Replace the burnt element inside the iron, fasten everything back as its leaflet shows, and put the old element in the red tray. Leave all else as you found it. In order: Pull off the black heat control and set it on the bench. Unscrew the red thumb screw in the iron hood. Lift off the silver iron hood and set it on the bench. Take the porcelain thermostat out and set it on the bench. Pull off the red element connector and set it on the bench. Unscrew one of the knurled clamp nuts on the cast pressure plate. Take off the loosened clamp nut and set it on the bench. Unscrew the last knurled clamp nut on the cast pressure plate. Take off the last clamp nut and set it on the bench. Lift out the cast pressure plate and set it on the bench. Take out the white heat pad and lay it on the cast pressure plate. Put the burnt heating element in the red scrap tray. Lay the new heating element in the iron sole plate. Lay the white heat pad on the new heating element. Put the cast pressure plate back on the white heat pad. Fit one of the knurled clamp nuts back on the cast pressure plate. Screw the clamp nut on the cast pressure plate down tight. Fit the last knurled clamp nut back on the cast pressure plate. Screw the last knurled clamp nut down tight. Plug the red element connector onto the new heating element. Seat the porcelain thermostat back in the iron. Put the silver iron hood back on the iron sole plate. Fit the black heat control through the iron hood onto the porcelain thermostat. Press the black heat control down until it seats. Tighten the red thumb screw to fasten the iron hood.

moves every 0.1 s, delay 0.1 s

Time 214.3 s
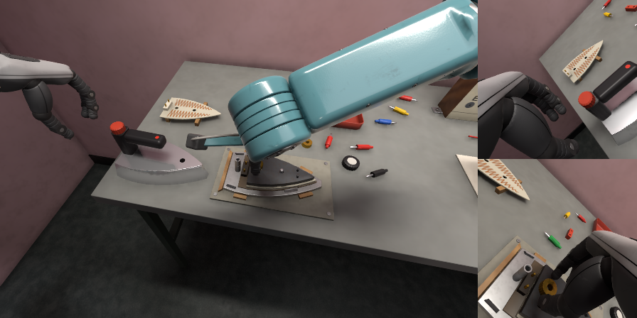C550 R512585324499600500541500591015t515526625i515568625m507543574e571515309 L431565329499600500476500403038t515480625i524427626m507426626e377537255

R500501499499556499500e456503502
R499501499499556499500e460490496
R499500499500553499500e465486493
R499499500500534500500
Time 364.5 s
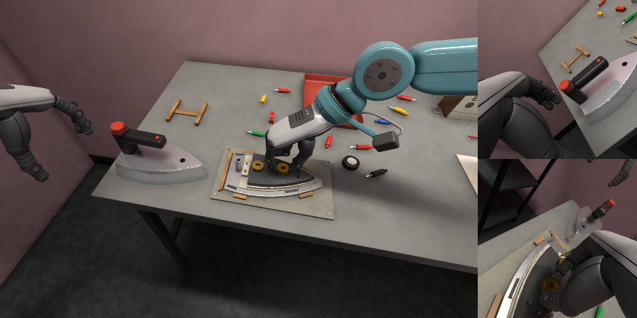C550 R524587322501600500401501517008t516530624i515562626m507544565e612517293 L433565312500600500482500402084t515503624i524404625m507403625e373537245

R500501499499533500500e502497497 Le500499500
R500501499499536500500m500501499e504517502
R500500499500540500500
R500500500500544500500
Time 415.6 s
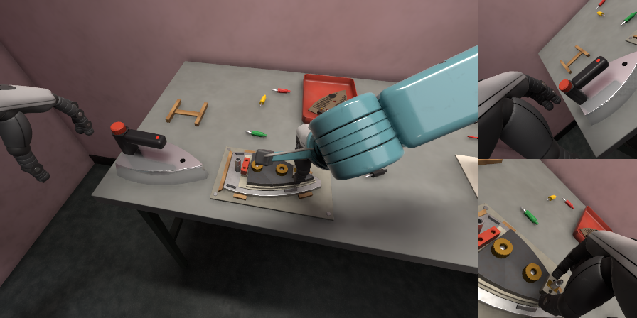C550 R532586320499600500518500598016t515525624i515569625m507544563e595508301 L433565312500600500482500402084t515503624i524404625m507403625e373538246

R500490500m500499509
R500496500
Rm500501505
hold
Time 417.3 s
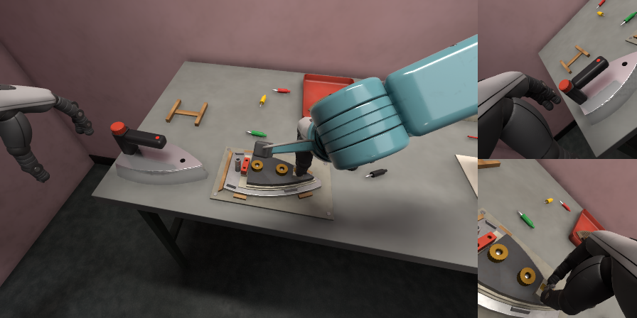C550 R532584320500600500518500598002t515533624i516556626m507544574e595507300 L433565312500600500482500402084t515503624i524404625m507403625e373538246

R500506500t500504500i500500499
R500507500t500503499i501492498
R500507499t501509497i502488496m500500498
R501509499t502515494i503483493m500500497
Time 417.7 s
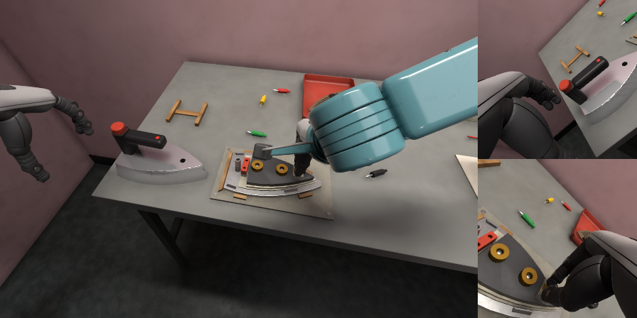C550 R532585321500600501518499598000t515535625i516554626m507544574e594508301 L433565312500600500482500402084t515503624i524404625m507403625e373538246

R501512498t502516494i503482492
R501513498t502516495i503482493m500500497
R500501501500500500500m500500497
Rm500500497
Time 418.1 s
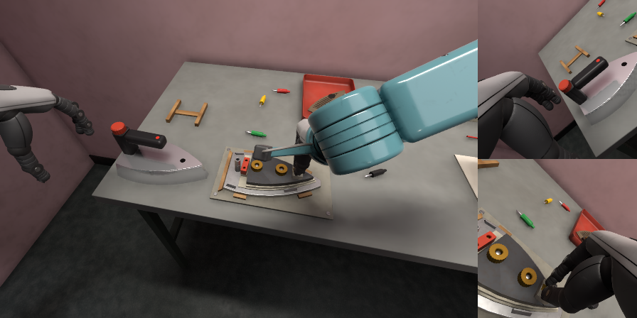C550 R532585321499600502518498598000t514536624i516552626m507544570e595509301 L433565312500600500482500402084t515503624i524404625m507403625e373538246

hold
Rt502517494m500500497
hold
hold
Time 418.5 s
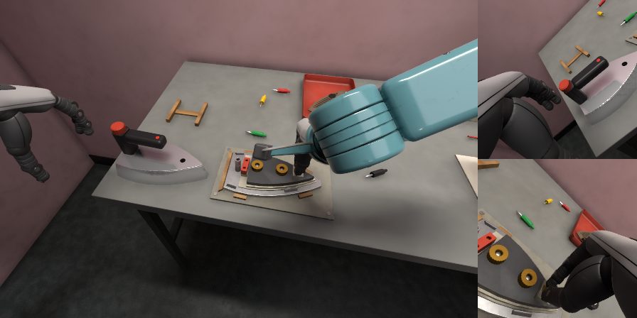C550 R532585321500600502518498598000t515535624i517551626m507544567e595508301 L433565312500600500482500402084t515503624i524404625m507403625e373538246

R501501500t501514495i502486494m500500498 L507501506t500498500i500503500m500501500
R501500500t501506498i501494498m500500499 L515502512t500493500i500508500m500507500
Rt500499500i501500500m500500501 L525503520t500488500i500513500m500512500
R501498500t500499500i500501500 L531504526t500488500i500513500m500512500
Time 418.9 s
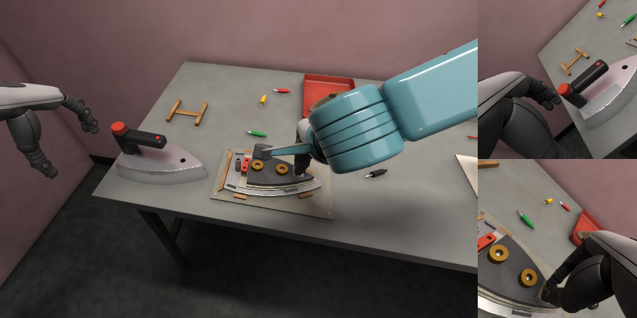C550 R532585321500600501518499598000t515535624i516552626m507544565e595508301 L437566316500600500482500402075t515498624i524409625m507407625e376539254

R500490500t500498500i500501500 L536505530t500489500i500513500m500512500
R501479500t499498500i499502500 L536504530t500489500i500505500m500511500
R504465502t500496500i499504500 L530503524t500497500i500505500m500505500
R510457504t500493500i499511500m500500504e517479478 L522502517t500498500m500504500
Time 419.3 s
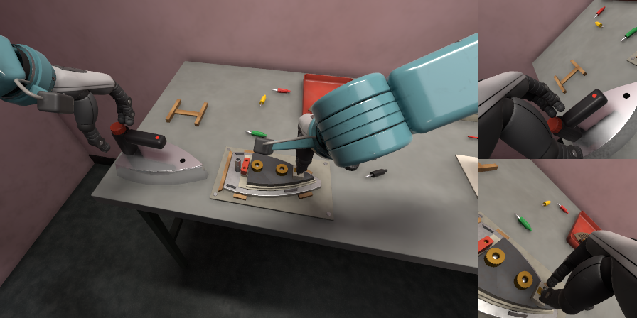C550 R532579321500600502518498598002t515532625i516554626m507544566e597505298 L452567328500600500482499402047t515485625i524422625m507422626e387542271

R525464509499500500500t500496500m500499505 L512502509t500501500i501500500m500501500
R542478513t500499500m500500505 Lt500493499i500503500m500505499
R553491514t500502500m499499503 Lt500499500i500501500m500501500
R555497511m499500502 Lt500494499i499503500m500503499
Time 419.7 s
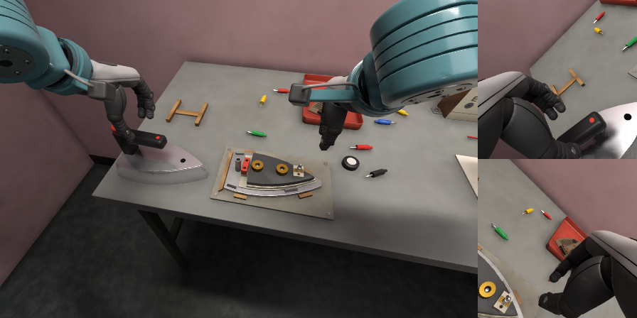C550 R545566326500600501518499598011t515528625i516564626m507544572e615506285 L456568332500600500483500402042t515482624i524425625m506426625e390542274

R555500504499500499500m500500502 Lt500501500i500499500m500499500
R553500498 Lm500499500
R545500495m500500501
R533500496
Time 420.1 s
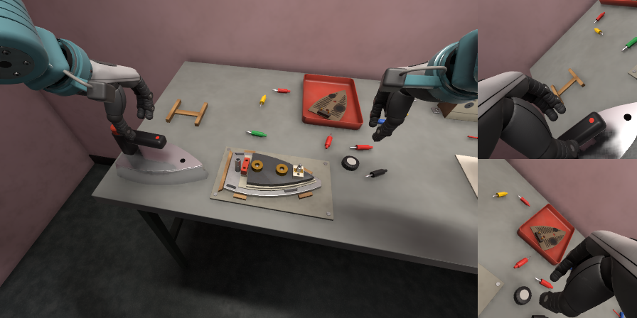C550 R568566327500600500518500598010t515529625i516565626m507543574e631519269 L456568332500600500482500402041t515481624i524425625m506425625e390542274

R517500498
hold
hold
hold
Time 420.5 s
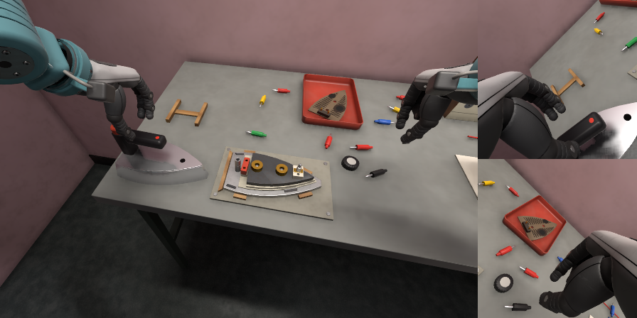C550 R574565327500600500518500598010t515529625i516565626m506543574e634523265 L456568332500600500482500402042t515482624i524424625m507425625e390542274

hold
L500509500500503500500
L499519500500505500500
L499525500499504500500e495509493
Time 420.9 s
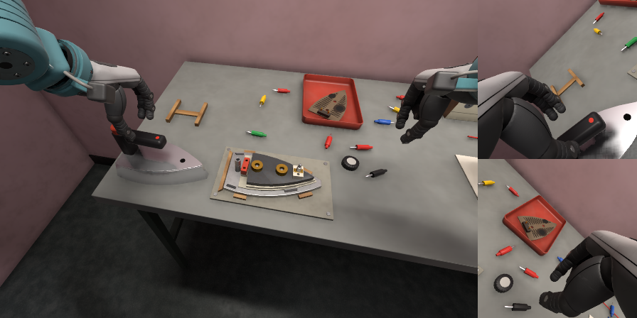C550 R574565327500600500518500598010t515529625i516565626m506543574e633522265 L456569332500600500481500402042t515482624i524424625m507425625e390543274

L500524500500503500500
L500515499500501500500
hold
hold
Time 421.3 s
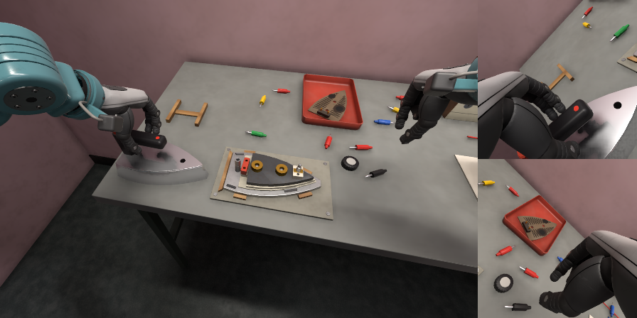C550 R574566327500600500518500598010t515529625i516565626m506543574e633522265 L456578331500600500477500403042t515482624i524424625m507425625e388546271

L500500500
hold
Lt500495500i500505500m500505500
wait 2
Lt500497500i500505500m500505500
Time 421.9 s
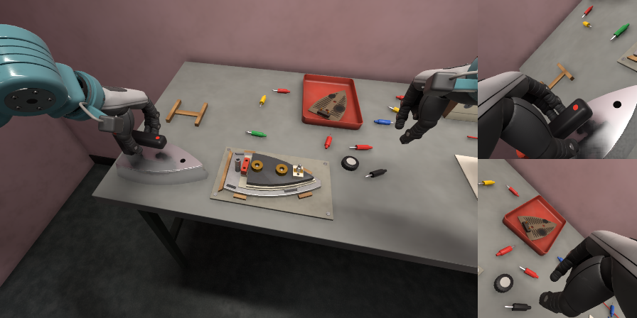C550 R574566327500600500518500598010t515529625i516565626m506543574e633522265 L456578331500600500477500403033t516478624i524429625m506430625e388546271

Lt500497500m500505500
Lt500497500i500505500
Lt500497500i500505500m500505500
Lt499496500i500505500m500505500
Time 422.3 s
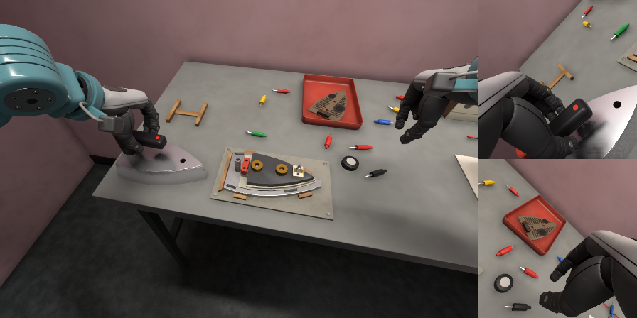C550 R574566327500600500518500598010t515529625i516565626m506543574e633522265 L456578331500600500477500403025t516475624i524434625m506435625e388546271

Li500505500m499500500
Lt500495499i499503499m500503499
Lt502480494i498509497m499510496
Lt504467487i497516494m499517493
Lt504464484i498518493m499518491
Lt504464484i498519493m499519491
hold
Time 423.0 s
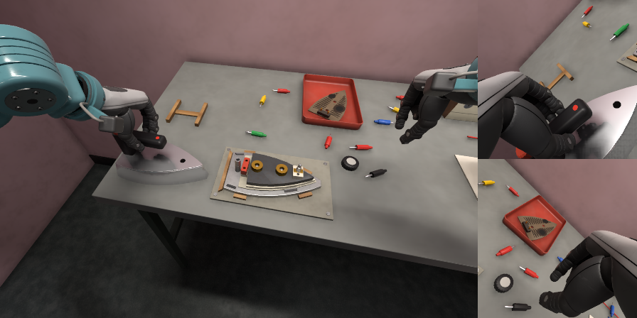C550 R574566327500600500518500598010t515529625i516565626m506543574e633522265 L456579331500600500477500403019t515471624i524437625m506437625e388547271

hold
L500489500
L502477500
L513465499
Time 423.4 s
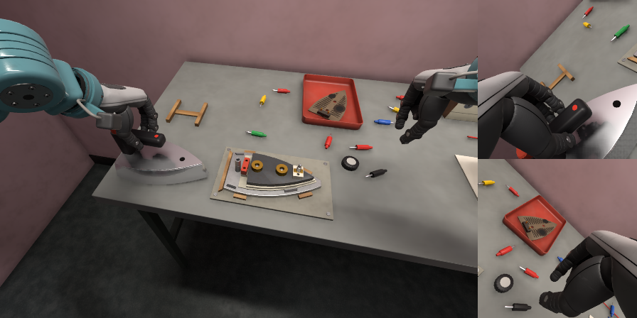C550 R574566327500600500518500598010t515529625i516565626m506543574e633522265 L456574331500600500477500403019t515472624i524437625m504437625e389545272

L526461496500499500500
L541470494
L551482493500499500500e537485531
L555490492500498500500e542487530
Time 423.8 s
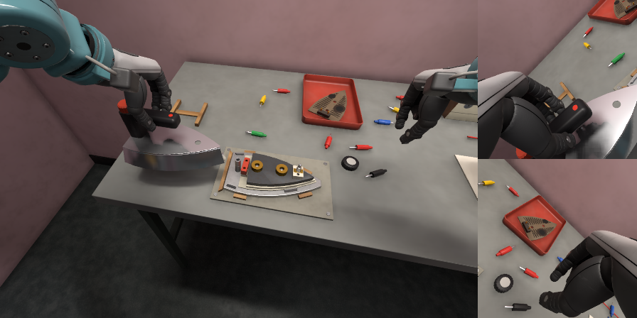C550 R574566327500600500518500598010t515529625i516565626m506543574e633522266 L469563330500600499478499403019t515472624i524437625m504437625e396539280

L555492491e546488527
L555492491501498500500e547488523
L555492491
L555492492500499500500e550482515
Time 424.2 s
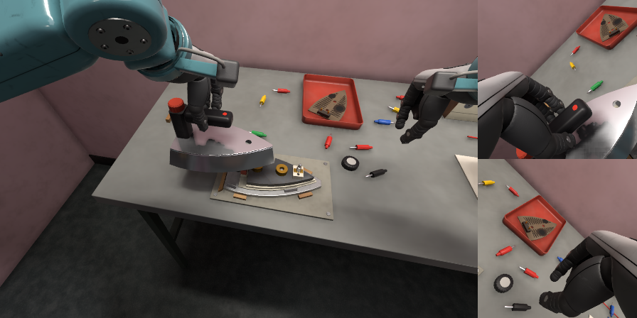C550 R574566327500600500518500598010t515529625i516565626m506543574e633522265 L495559326500600500481500402019t515472624i524437625m504437625e420533294

L553494492500498500500e548478510
L542501493e538487506
L529508495e525498503
L514507498e512501501
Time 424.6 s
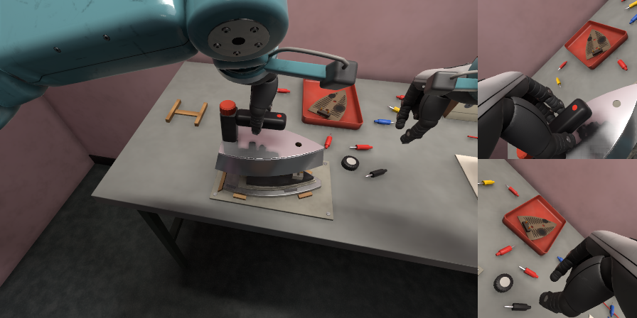C550 R574566327500600500518500598010t515529625i516565626m506543574e633522265 L513560324499600500483500402019t515472624i524437625m504437625e437527297

L504502499500500499500t503464484i496520492
hold
hold
hold
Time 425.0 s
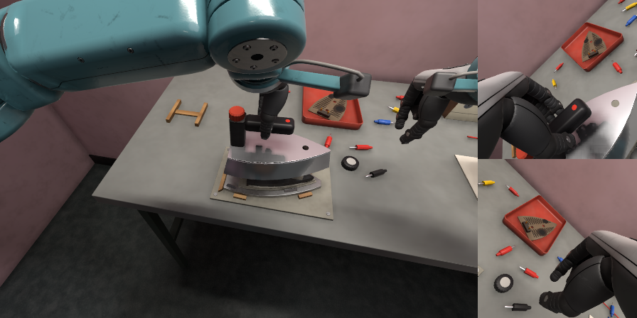C550 R574566327500600500518500598010t515529625i516565626m506543574e633522265 L514561324500600500483500402019t515472624i522437625m504437625e438528297

L500505500501502501500
L500512501501504502500
L500519501
L500520500500502501500
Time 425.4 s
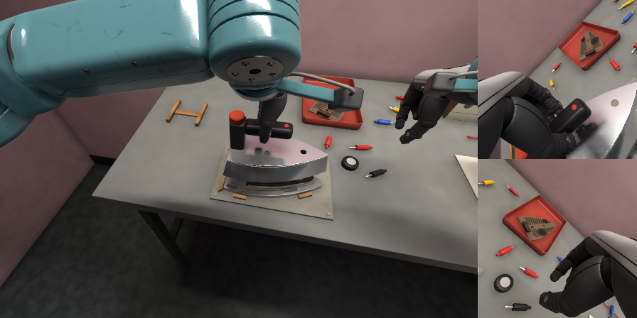C550 R574566327500600500518500598010t515529625i516565626m506543574e633522265 L514566324499600501479500402019t515472624i522437625m504438625e437531298

L500513500
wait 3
L500499500
L500500500t502465484
L500502500
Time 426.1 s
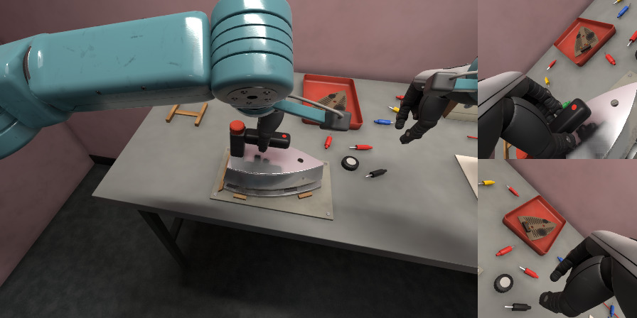C550 R574566327500600500518500598010t515529625i516565626m506543574e633522265 L514569324498600501478500402019t515472624i522437625m504438625e437533298

L500504500
L500504500
L500504499
L500505499
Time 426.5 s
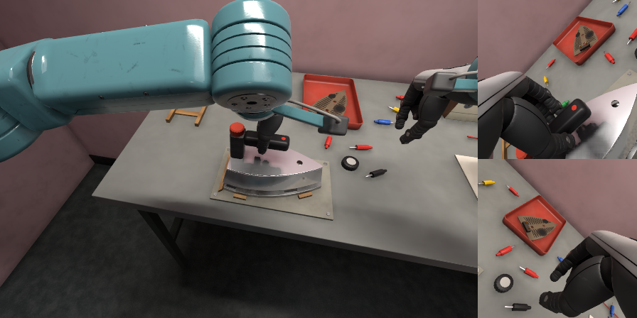C550 R574566327500600500518500598010t515529625i516565626m506543574e633522265 L514571324498600501478500402019t515472624i522437625m504437625e437534298

L500505500
L500505500
L500504500
L500504500
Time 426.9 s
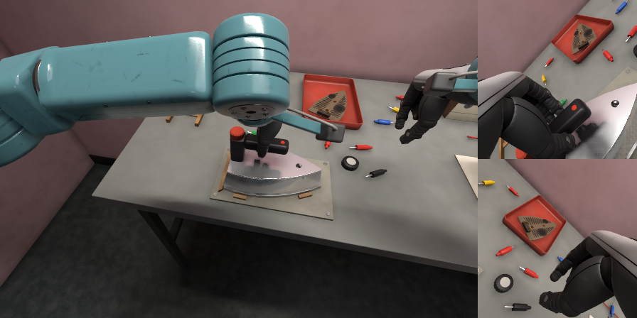C550 R574566327500600500518500598010t515529625i516565626m506543574e633522265 L514574324498600500478500402019t515472624i522437625m504437625e436535298

L499505500t501465484
L499504500
L500499500
hold
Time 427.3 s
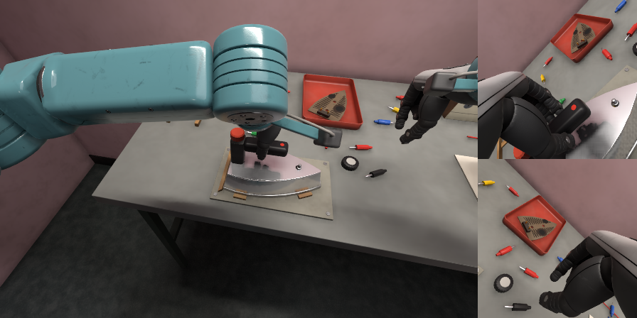C550 R574566327500600500518500598010t515529625i516565626m506543574e633522266 L514575324498600501478500402019t514471624i522437625m504437625e436536298

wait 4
Ri499499500 Lt501466486i499519493
Rt500495500i499505500 L499500500t500483495i500509497m501509496
Rt501489500i500510500 Lt500501500i499500500m500501500
Rt500487500i500513500 Li499499500m500499500
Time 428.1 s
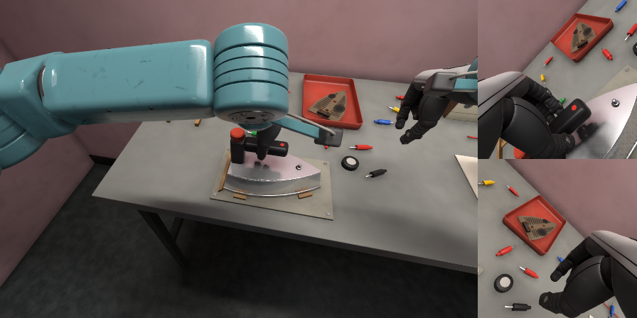C550 R574566327500600500518500598016t515525625i515568626m506543574e633522265 L514575324498600501478500402021t515473624i522436625m504437625e436536298

Lt500501500i499498500m499498500
Lt500501500i500498500m500498500
R499501500 Lt499503500i500497500m499497500
R496509503 Lt500508500i501492500m501492500
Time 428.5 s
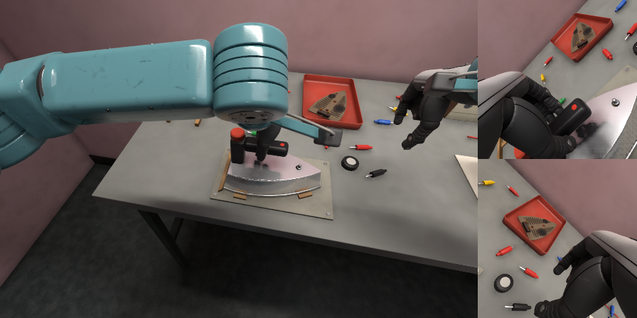C550 R574566327500600500518500598029t515516625i515578626m506543574e633522266 L514575324498600501478500402026t515475624i521433625m503434626e436536298

R491519507 L500498500t500506500i502494500m502493500
R485531512 L500487500t501503500
R482539514 L500472500m502498500
R483537513 L496455499
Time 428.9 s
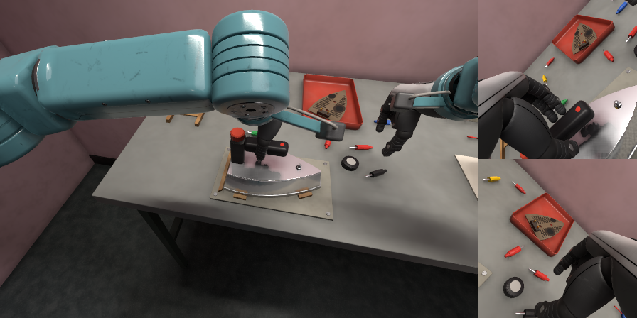C550 R569578331501600499518501598030t515516625i515578626m506543574e629522274 L514569324498600501478500402038t515480624i523427625m506427626e437533298

R487528510501499500500e488499520 L488447499e491462495
R492516505 L467462497e469467491
R497505502 L446485494e447487487
L435502493
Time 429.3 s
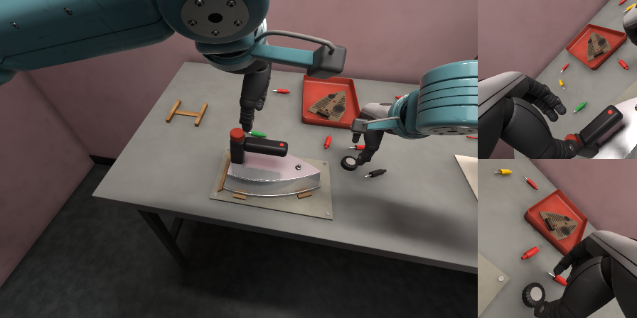C550 R565586334501600500517500598030t515516625i515578626m506543574e626522279 L501554323498600501478501402038t515480624i523427625m506427626e425522294

L433509493
L433512492
L432512492499500500500
L432512493
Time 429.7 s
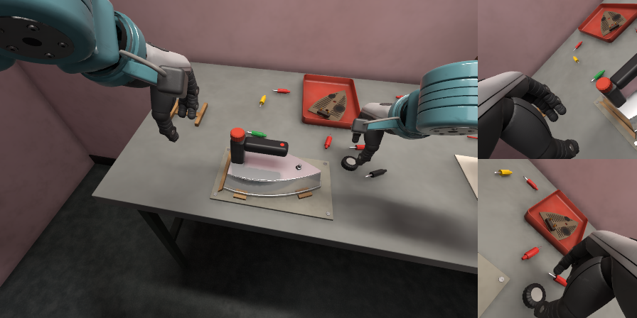C550 R565586334500600500517500598030t515516625i515578626m506543574e626522279 L473558319499600501478501402038t515480624i523427625m506427626e398529281

L432512493
L433512492499500500500
L435511493
L444509494
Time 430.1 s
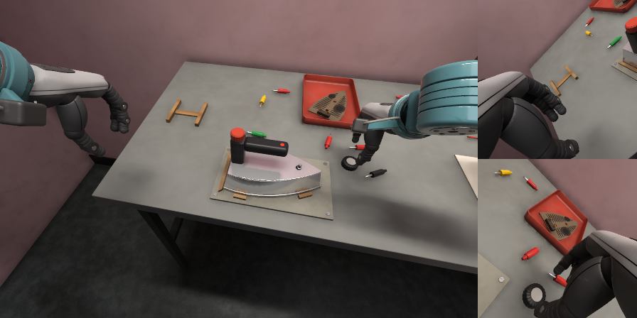C550 R565586334500600500517500598030t515516625i515578626m506543574e626522279 L445563315500600500478500402038t515480624i523427625m506427626e378536257

L456507495500499500500
L476505498
L492502499
hold
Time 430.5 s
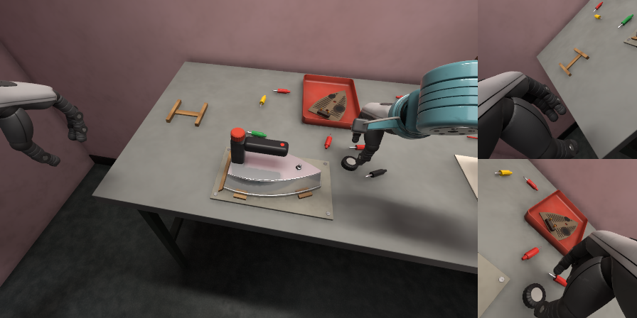C550 R565586334501600500517500598030t515516625i515578626m506543574e626522279 L433565314500600500479500402038t515480624i523427625m506427626e373537245

hold
hold
R500510500
R501520499500500501500
R501525499e500516503
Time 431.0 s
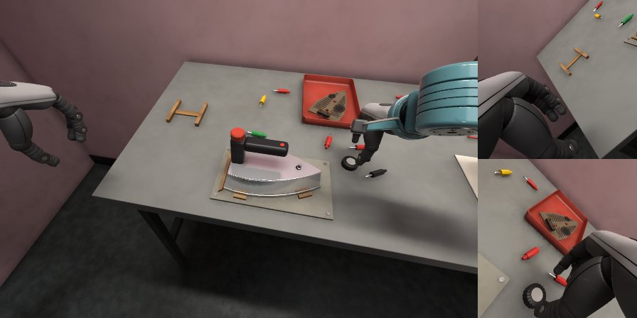C550 R565588334501600500517500598030t515516625i515578626m506543574e626523280 L433565314500600500479500402038t515480624i523427625m506427626e373537245

R500524499
R500516500
R500506500
hold
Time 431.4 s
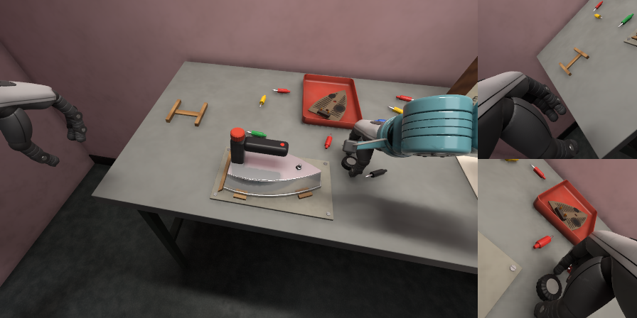C550 R565596333500600500517500598029t515516625i515577626m506543574e626527281 L433565314500600500479500402038t515480624i523427625m506427626e373536245

hold
Rt500505500i500495500
Rt500507500i500493500
hold
Rt500505500i500492500
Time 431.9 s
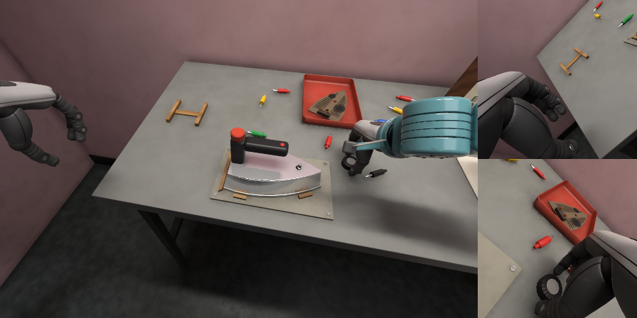C550 R565596334500600501517499598024t515520625i515575626m506543574e626527281 L433565314500600500479500402038t515480624i523427625m506427626e373536245

Rt500505500i500492499
Rt500505500i500491499
Rt501502499i501493498
Rt501508498i502488498m500500498
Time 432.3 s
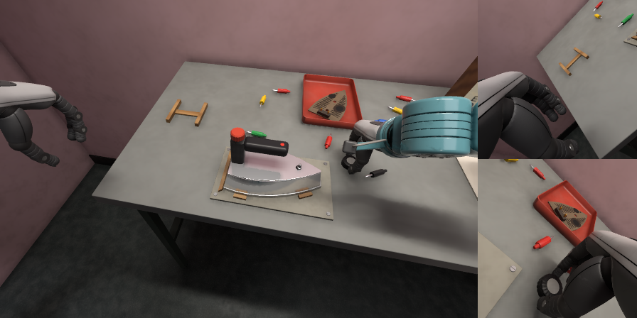C550 R565596334500600501517499598018t515524625i514571626m506543574e626527281 L433565314500600500479500402038t515480624i523427625m506427626e373537245

Rt501514496i502483496m500500497
R500499500t501517496i502483496m500500497
R500491499t501517496i502483495m500500497
R498480499m500500497
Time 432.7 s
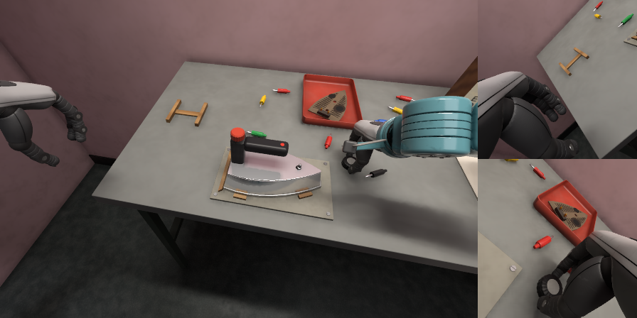C550 R565596333500600500517500598017t515524624i515569626m506543571e626527280 L433565314500600500479500402038t515480624i523427625m506427626e373536245

R488469496m500500497
R475462492m500500497
R460468486e474475526
R449478482m500500497e461471534
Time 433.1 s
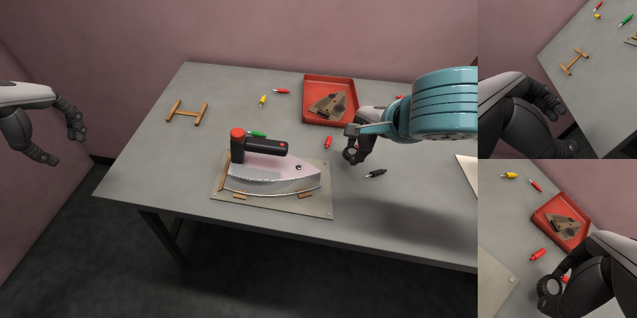C550 R558582331500600500517500598017t515524624i515568625m506543567e621520285 L433565314500600500479500402038t515480624i523427625m506427626e373536245

R445484480
R448488481499501500500
R461497486i503484496m500501498
R475506491
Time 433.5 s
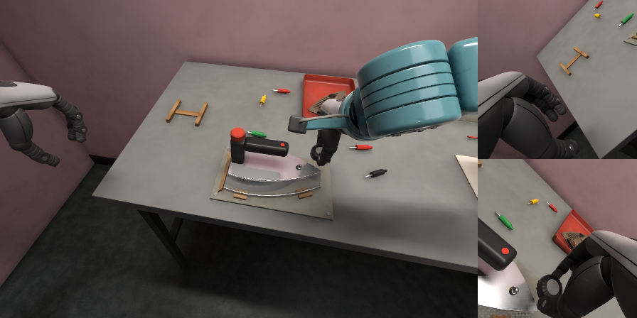C550 R536576322500600500518500598017t515523624i515568625m506543565e602511298 L433565314500600500479500402038t515480624i523427625m506427626e373536245

R488507496
R496503499
hold
hold
